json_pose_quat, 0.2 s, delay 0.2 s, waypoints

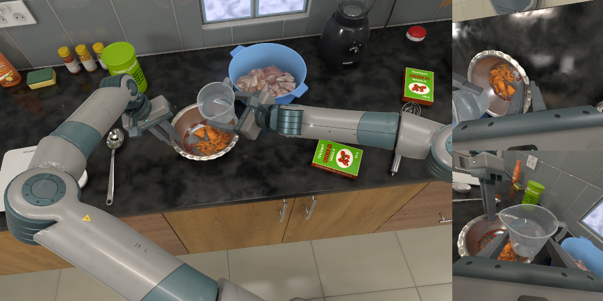R 645 465 120, 37 81 -45, 93 -31 21, 94. L 549 596 67, 13 -28 -95, -44 85 -31, 16. Camera 75 275 858, 50 16 -85, 21 -98 -7
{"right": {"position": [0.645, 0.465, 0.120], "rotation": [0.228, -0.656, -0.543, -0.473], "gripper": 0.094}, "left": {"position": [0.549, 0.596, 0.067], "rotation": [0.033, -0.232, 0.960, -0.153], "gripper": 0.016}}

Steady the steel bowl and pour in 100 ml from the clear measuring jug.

{"right": {"position": [0.643, 0.465, 0.120], "rotation": [0.229, -0.655, -0.543, -0.474], "gripper": 0.084}, "left": {"position": [0.548, 0.596, 0.067], "rotation": [0.036, -0.230, 0.960, -0.153], "gripper": 0.014}}
